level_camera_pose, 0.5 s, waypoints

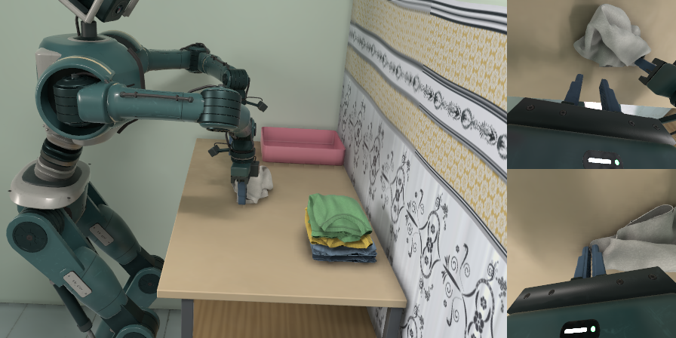R 7 632 1373, 5 100 5, 13 -5 99, 5. L -30 542 1521, 1 99 -13, 1 -13 -99, 32. Base. Camera 646, 2 37 93, 100 -6 0
R502658593505600505513495599005 L493635630501599487501487401032 B500500500

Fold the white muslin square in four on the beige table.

R502658594505600505513495599000
